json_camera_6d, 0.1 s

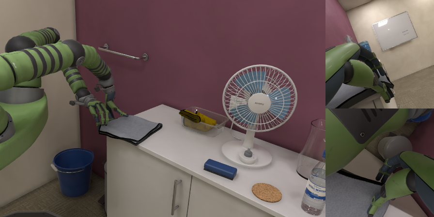R -205 52 1503, 68 73 -13, -48 57 67, 63, tips 15 2 145, 23 80 144, 6 80 144. L -292 80 1389, 34 88 -33, -57 48 67, 40, tips 14 -13 146, 23 -68 144, 6 -69 144. Camera 1429, 7 -92 -38
{"right": {"position": [-0.205, 0.052, 1.503], "rotation": [-0.556, 0.390, -0.734, -0.484, 0.566, 0.667], "gripper": 0.063, "thumb": [0.015, 0.002, 0.145], "index": [0.023, 0.080, 0.144], "middle": [0.006, 0.080, 0.144]}, "left": {"position": [-0.292, 0.080, 1.389], "rotation": [-0.746, 0.039, -0.665, -0.571, 0.477, 0.669], "gripper": 0.040, "thumb": [0.014, -0.013, 0.146], "index": [0.023, -0.068, 0.144], "middle": [0.006, -0.069, 0.144]}}

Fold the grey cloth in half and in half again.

{"right": {"position": [-0.199, 0.045, 1.496], "rotation": [-0.556, 0.389, -0.734, -0.484, 0.566, 0.667], "gripper": 0.058, "thumb": [0.015, 0.004, 0.145], "index": [0.023, 0.078, 0.144], "middle": [0.006, 0.078, 0.144]}, "left": {"position": [-0.288, 0.082, 1.387], "rotation": [-0.746, 0.041, -0.665, -0.571, 0.476, 0.669], "gripper": 0.039, "thumb": [0.015, -0.014, 0.146], "index": [0.023, -0.068, 0.144], "middle": [0.006, -0.068, 0.144]}}
